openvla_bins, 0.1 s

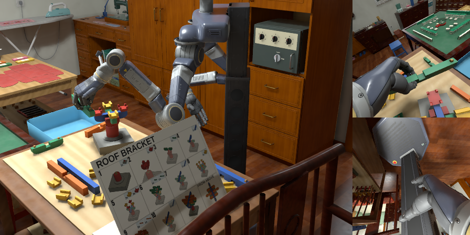R 111 -1 2112, 27 49 -83, 37 74 56, 96, tips 15 -12 123, 21 106 124, 4 106 125, -13 107 122, -28 104 102. L -361 -49 1586, -15 75 65, 87 -21 44, 14, tips 15 -33 124, 23 -62 125, 6 -62 125, -10 -43 56, -22 -42 51. Base. Camera 1606, -3 -92 -40

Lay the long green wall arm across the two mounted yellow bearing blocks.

128 128 128 128 128 128 255 128 128 128 128 128 128 128 128 128 128 128 128 128 128 128 143 124 136 128 133 130 1 128 128 128 128 128 128 128 128 128 128 128 128 128 128 128 128 128 128
